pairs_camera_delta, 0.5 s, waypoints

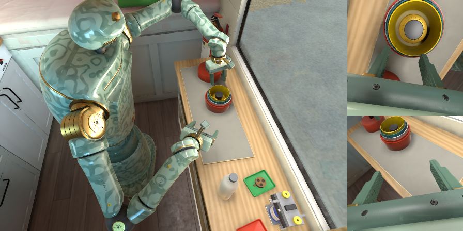R 125 52 833, 43 -31 85, 87 38 -30, 86. L 225 -176 1046, 15 68 72, -94 32 -10, 53. Base. Camera 901, -3 -57 -82

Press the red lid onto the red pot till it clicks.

R: position x=+0 y=+0 z=+0 rotation rx=-0.1 ry=+0.0 rz=+0.0 | L: position x=-20 y=-76 z=+75 rotation rx=-20.3 ry=-0.7 rz=-25.4 | base forward=+0 left=+0 turn_left=+0.0
